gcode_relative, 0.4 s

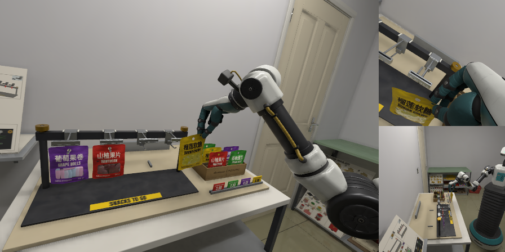R 614 -357 1087, 22 6 -97, 78 -61 14, 0, tips 15 39 124, 25 51 125, 6 51 125, -10 43 56, -22 42 51. Base. Camera 497 151 1230, 30 -92 -24, -93 -34 14

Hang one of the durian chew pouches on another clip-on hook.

G91 G1 X53.6 Y58.9 Z-34.5 A-0.2 B-3.3 C0.0 S0.0
